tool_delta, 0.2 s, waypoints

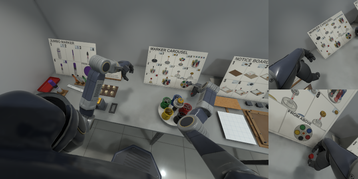R 469 665 451, -1 100 0, 44 0 90, 16, tips 15 25 124, 15 68 125, 7 44 74, -10 40 66, -22 39 60. L -33 454 445, 26 96 7, -38 17 -91, 46, tips 15 -16 124, 23 -78 125, 6 -78 125, -10 -40 66, -21 -39 60. Base. Camera 681, 0 81 59, 100 0 0

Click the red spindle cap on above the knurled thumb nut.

R500500500500500500497t500504500i500497500m500500500r500500500l500500500 L500500500500500500501t500500500i500500500m500499500r500500500l500500499 B500500500
